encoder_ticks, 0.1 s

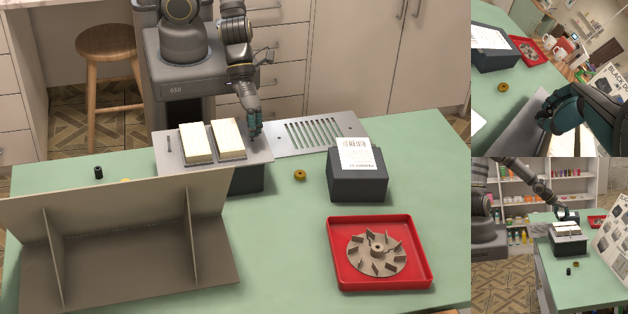R joints -75 18 -65 128 39 8 -18, 473 92 903, 4 1 -100, 100 -2 4, 16, tips 12 24 104, 20 53 105, 5 53 105. Torso joints 513. Base. Camera 1562 -182 1748, -75 16 -64, 21 98 0
1190,2249,1313,3506,2496,2134,1838,16,12,24,104,20,53,105,5,53,105,513,0,0,2048

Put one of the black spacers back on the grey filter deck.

1020,2257,1121,3486,2440,2212,1896,35,12,13,104,20,65,105,5,65,105,513,0,0,2048
